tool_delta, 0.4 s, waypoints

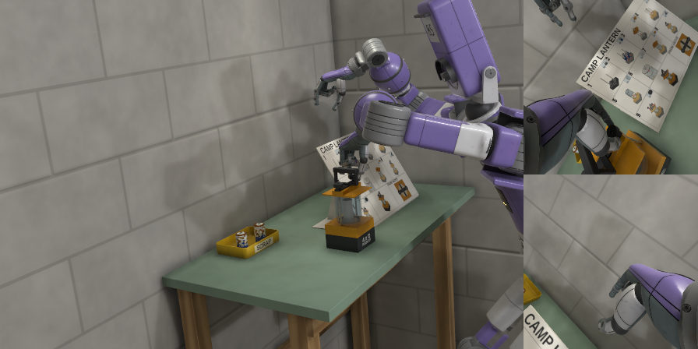R 181 263 1987, -32 94 12, -88 -34 33, 28, tips 16 17 124, 15 77 126, 6 44 74, -10 40 66. L 222 445 1743, -16 98 -10, 48 -1 -88, 10, tips 16 -29 124, 16 -64 125, 7 -44 69, -10 -40 60. Base. Camera 643, -2 23 97, 99 11 0

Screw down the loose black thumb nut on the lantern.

R500501500500500500499t500500500i500500500m500500500r500500500 L499500500511500552490t500499500i500501500m500500500r500500500 B500500500
